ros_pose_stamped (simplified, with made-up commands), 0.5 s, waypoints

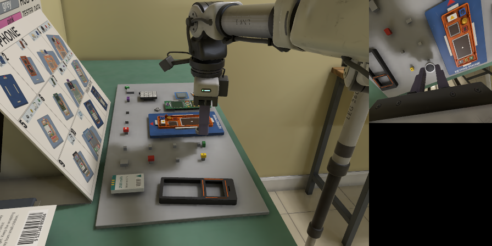R 572 -54 61, -1 -1 -100, -19 -98 1, 25. Camera 702 520 381, -13 -87 -47, -99 14 3
pose: {position: {x: 0.5719, y: -0.0537, z: 0.0609}, orientation: {x: 0.995, y: -0.097, z: -0.005, w: 0.003}}
gripper: {position: 0.0245}

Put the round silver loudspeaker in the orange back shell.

pose: {position: {x: 0.6217, y: -0.1336, z: 0.0495}, orientation: {x: 0.995, y: -0.097, z: 0.002, w: 0.000}}
gripper: {position: 0.0225}
